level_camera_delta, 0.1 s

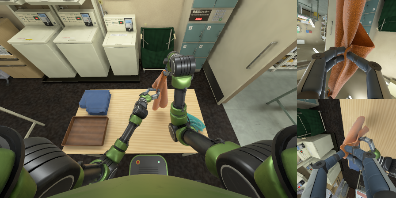R 109 445 473, -9 91 41, -1 41 -91, 0, tips 0 -11 145, 12 3 146, -12 5 147. L 63 645 479, 73 17 67, -68 9 72, 2, tips 0 9 141, 12 -10 144, -12 -11 144. Base. Head 0 57. Camera 1831, 0 85 53, 100 0 0

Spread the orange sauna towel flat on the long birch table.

R500500500500500500500t500520490i500484492m500483491 L501500501500500500498t500492497i500506498m500507498 B500500500
